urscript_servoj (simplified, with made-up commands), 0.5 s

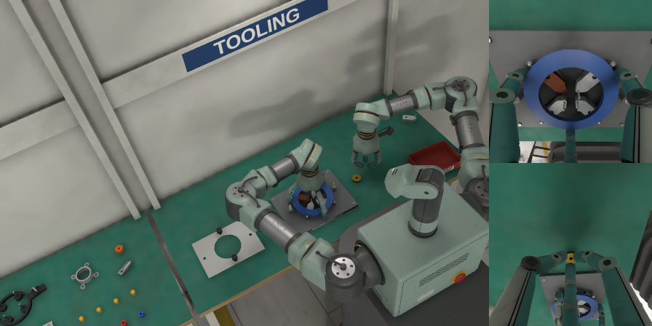R joints 97 36 -99 109 -117 101 76, 468 -151 78, 0 1 -100, -82 57 0, 12, tips 0 -15 147, 12 7 146, -12 7 147. L joints 92 23 -99 103 -121 98 -10, 470 66 35, 0 0 -100, 50 -87 0, 140, tips 0 80 146, 67 -38 147, -67 -38 147. Torso joints 283. Base. Camera -482 547 1535, 62 -18 -76, -45 -88 -16
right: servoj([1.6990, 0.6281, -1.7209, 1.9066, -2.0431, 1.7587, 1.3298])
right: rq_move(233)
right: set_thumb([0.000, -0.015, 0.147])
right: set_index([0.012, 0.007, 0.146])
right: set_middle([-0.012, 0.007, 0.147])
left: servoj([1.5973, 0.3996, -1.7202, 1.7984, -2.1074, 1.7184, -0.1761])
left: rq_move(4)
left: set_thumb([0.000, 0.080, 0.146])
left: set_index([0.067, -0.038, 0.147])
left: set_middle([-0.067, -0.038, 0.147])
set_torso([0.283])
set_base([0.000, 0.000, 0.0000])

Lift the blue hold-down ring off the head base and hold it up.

right: rq_move(232)
right: set_index([0.012, 0.007, 0.147])
left: servoj([1.6071, 0.4010, -1.7163, 1.8015, -2.1000, 1.7250, -0.1791])
left: rq_move(35)
left: set_thumb([0.000, 0.053, 0.152])
left: set_index([0.029, -0.016, 0.151])
left: set_middle([-0.027, -0.015, 0.150])
set_base([0.000, 0.000, 0.0002])
